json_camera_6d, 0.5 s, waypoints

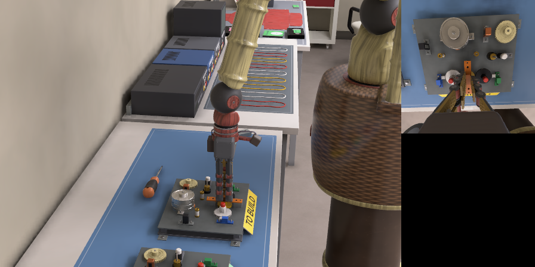R 66 162 1568, 0 92 40, 15 -40 91, 11. Base. Camera 847, 0 -91 -41
{"arm": {"position": [0.066, 0.162, 1.568], "rotation": [-0.989, -0.056, 0.134, 0.146, -0.396, 0.907], "gripper": 0.011}, "base": [0.000, 0.000, 0.000]}

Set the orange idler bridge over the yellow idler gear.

{"arm": {"position": [0.065, 0.158, 1.567], "rotation": [-0.989, -0.055, 0.135, 0.146, -0.397, 0.906], "gripper": 0.026}, "base": [0.000, 0.000, 0.000]}
